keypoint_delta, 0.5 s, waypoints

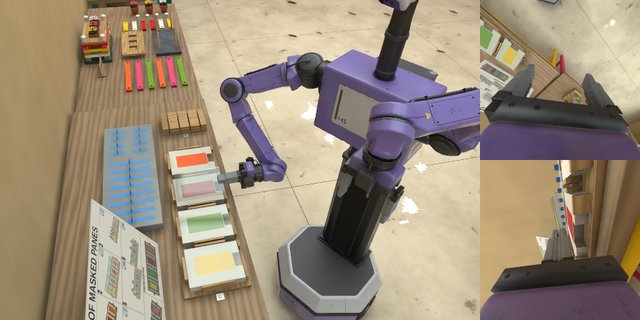R -46 1026 1003, -97 3 -22, 3 100 4, 2. L 281 630 554, 0 100 0, 72 0 -70, 94. Base. Camera 1054, 2 68 73, 100 -2 0

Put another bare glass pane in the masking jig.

R493513496499508499499499500 L500500500 B500500500
